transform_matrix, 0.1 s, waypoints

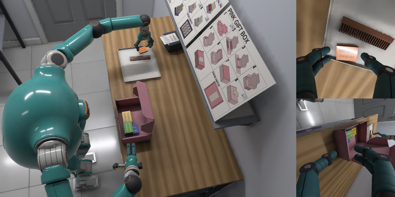R 357 -215 964, 11 77 -62, 10 61 78, 39, tips 0 -29 145, 12 27 147, -12 28 146. L 581 519 867, 3 0 -100, -96 -27 -3, 70, tips 0 44 146, 12 -43 147, -12 -43 146. Base. Camera 282 -591 2120, 16 49 -86, 97 -22 7
right matrix: -0.989 0.101 0.112 0.357 0.151 0.614 0.775 -0.215 0.010 0.783 -0.622 0.964; gripper: 0.039; thumb: 0.000 -0.029 0.145; index: 0.012 0.027 0.147; middle: -0.012 0.028 0.146
left matrix: 0.266 -0.963 0.034 0.581 -0.964 -0.266 0.004 0.519 0.005 -0.034 -0.999 0.867; gripper: 0.070; thumb: 0.000 0.044 0.146; index: 0.012 -0.043 0.147; middle: -0.012 -0.043 0.146
base: 0.000 0.000 0.000

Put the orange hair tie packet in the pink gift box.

right matrix: -0.988 0.115 0.107 0.358 0.155 0.611 0.776 -0.215 0.024 0.783 -0.621 0.964; index: 0.012 0.028 0.146
left matrix: 0.224 -0.974 0.033 0.582 -0.974 -0.224 0.009 0.518 -0.001 -0.034 -0.999 0.850; gripper: 0.071; thumb: 0.000 0.045 0.146; middle: -0.012 -0.043 0.147
base: 0.001 0.000 0.000
